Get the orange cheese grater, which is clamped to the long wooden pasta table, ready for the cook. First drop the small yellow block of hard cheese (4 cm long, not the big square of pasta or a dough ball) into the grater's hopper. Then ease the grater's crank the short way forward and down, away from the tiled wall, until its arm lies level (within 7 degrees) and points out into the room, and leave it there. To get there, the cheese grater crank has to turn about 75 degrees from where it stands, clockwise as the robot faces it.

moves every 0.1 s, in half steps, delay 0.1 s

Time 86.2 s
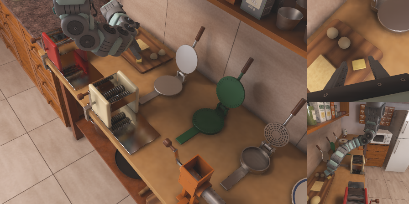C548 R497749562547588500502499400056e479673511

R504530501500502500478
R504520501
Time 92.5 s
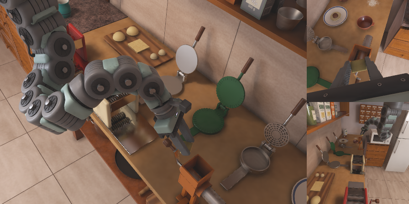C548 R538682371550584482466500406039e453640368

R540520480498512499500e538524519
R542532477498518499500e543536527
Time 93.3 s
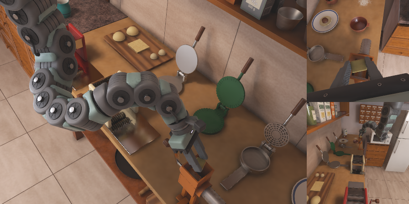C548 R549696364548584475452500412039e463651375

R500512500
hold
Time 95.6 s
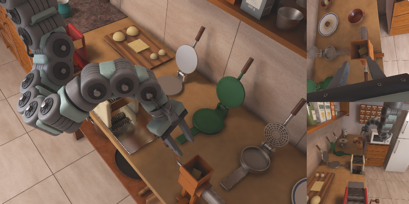C548 R534683374550586490434530431047e450640366

R449556552536518499500
R469566545520506500500
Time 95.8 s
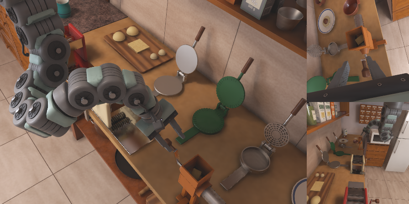C548 R527688379551586500429542443047e442644366

R491562533
R503554520503496500500e493536522
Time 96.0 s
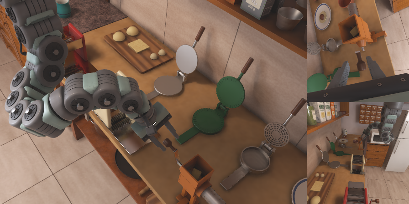C548 R525695384551586504429545446047e438649369

R508544513502496501474e505530516
R508532509500496500500e504520511
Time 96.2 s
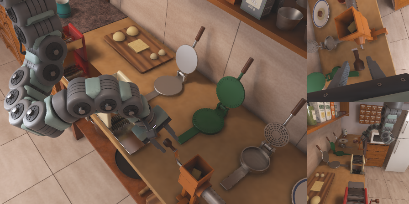C548 R526700385551586505429545446047e437653371

R509518504
R504508501
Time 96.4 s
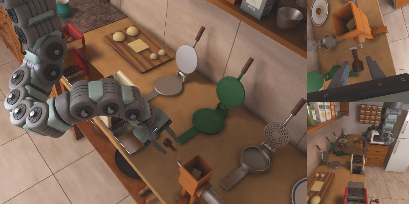C548 R526703386551586506430545444047e437655372

hold
hold
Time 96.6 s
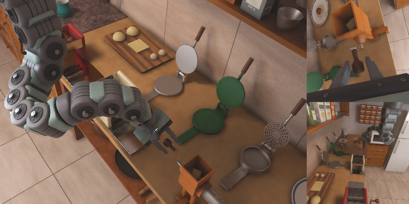C548 R527704386551586506430545444036e437656373

hold
hold
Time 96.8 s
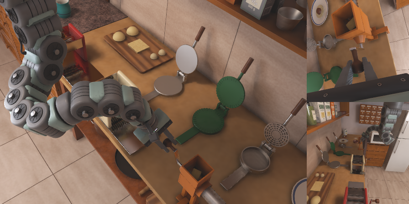C548 R527704386551586505430545444025e437656373

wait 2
R496502495
R490504490501500498500
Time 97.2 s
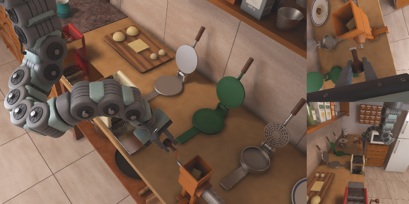C548 R527704386551586506430545444025e437656373

R482508484504500498500
R475514479505500496500
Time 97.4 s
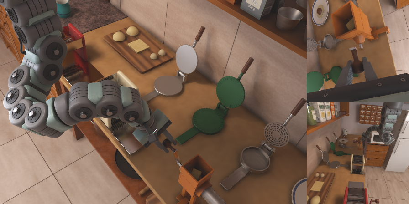C548 R526704386552585506431546444025e436656373

R471520476505502494500
R469526475505502494500e452532514
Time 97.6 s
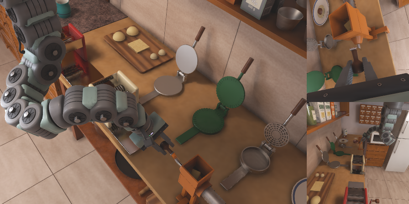C548 R524705384554584509432549445026e432657373

R471532476508500493500
R474534478509500492500
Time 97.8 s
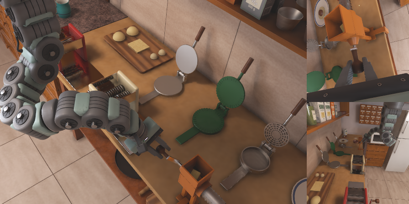C548 R521707382557582510434553447026e427660374

R477536481510500490500
R481538486511500488500
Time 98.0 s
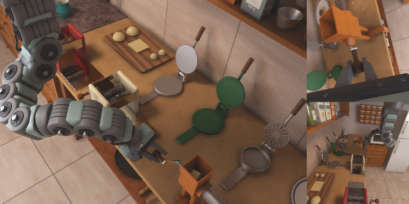C548 R519711380560579513436557449026e422664376

R482540487511500488500
R486538489510500487500
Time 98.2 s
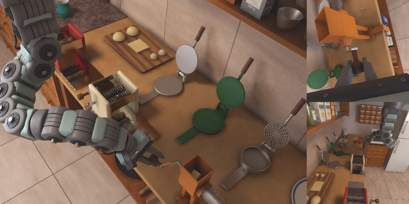C548 R517714378564575517439563452026e417668378

R489538492510502487500
R492538494510502487500
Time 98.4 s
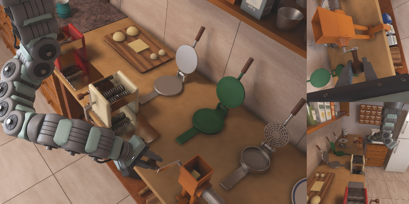C548 R516718377568571520443568454026e414672380

R495534496510500490500
R497530498508500493500
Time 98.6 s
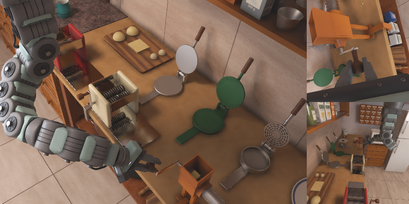C548 R515721377572566522446573457026e412677383

R498522499505500494500
R498518499504500495500
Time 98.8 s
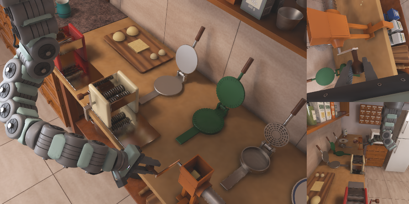C548 R515724377574563524449575459026e412680384

R498512499
hold
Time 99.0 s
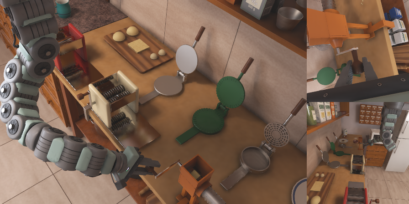C548 R515725377575561525450577460026e412683386

hold
hold
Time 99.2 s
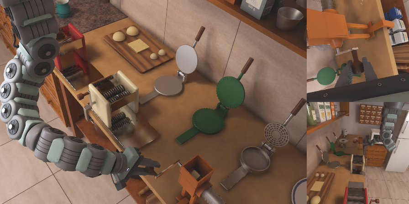C548 R515725377575561525450577460026e412683386

R498502499499500502534
hold
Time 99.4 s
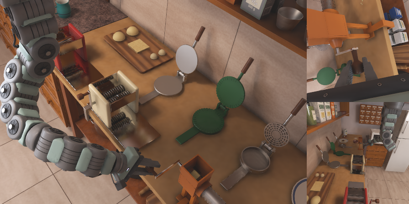C548 R515725377575561525450577460026e412683386

R496500499
hold
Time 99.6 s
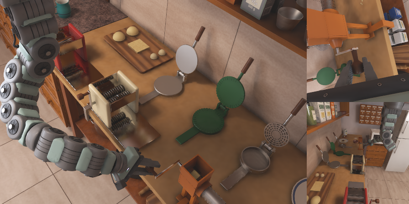C548 R515726377575562525450577460029e412683386

R498498499
R497496498500502500540
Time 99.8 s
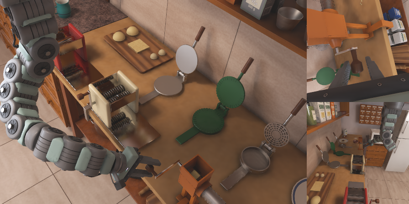C548 R514725377574562525450576460047e411682386

R492492494500504500534
R487488490500504500500
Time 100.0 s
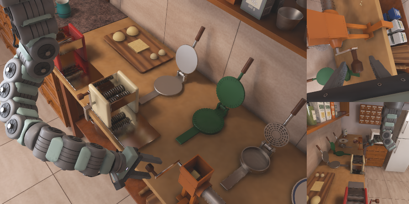C548 R514725376575562524449576460065e411682386

R477476481500508500500
R464466471500512500500
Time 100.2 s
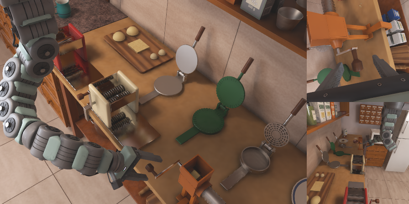C548 R512723375575562523449576461083e410681386

R453456463495512504500
R449452455490510507500
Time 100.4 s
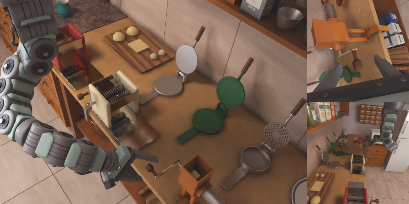C548 R508719372576563519446576463085e406679386

R452458454484506515500
R461468461478498519500
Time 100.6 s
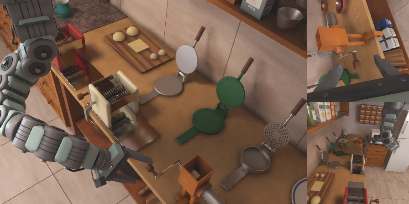C548 R502714367574566513442572462085e401674385

R469480467479494522500e503464475
R473486473482494521500e512474477
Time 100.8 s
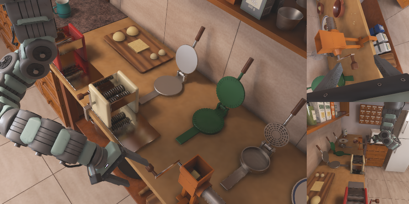C548 R498711363568573508437564455085e399668383

R479484475484494518500
R481488476488494516500
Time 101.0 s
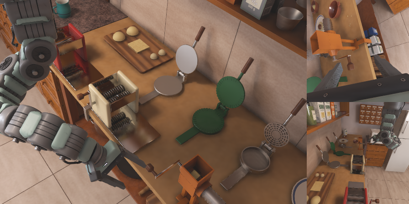C548 R496709360563578504434556450085e400665380

R484490481492496511500
R489492484493498510500
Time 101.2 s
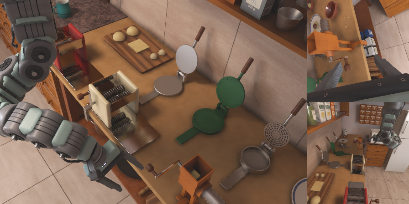C548 R494708358558581502432550447085e401662378

R494494491
hold
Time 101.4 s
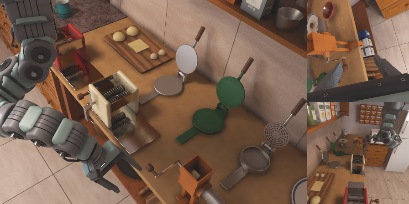C548 R493707356556583500431547445085e401660376

hold
hold
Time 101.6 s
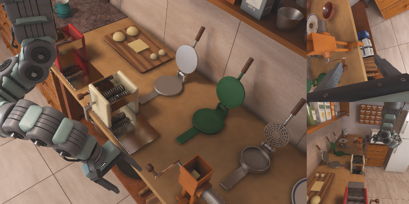C548 R493707356556583500430547445085e402659376

hold
hold
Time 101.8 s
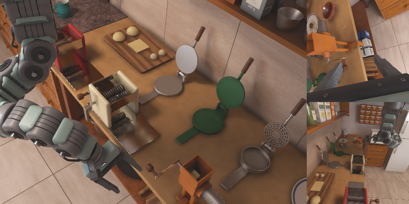C548 R493707356556583500431547445085e402659376

hold
hold
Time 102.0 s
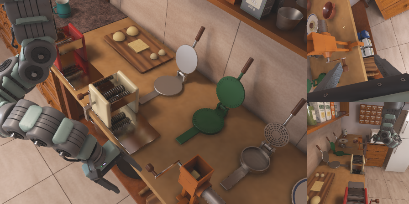C548 R493707356556583500431547445085e402659376

hold
hold
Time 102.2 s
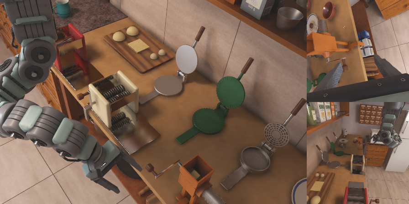C548 R493707356556583500431547445085e402659376

done
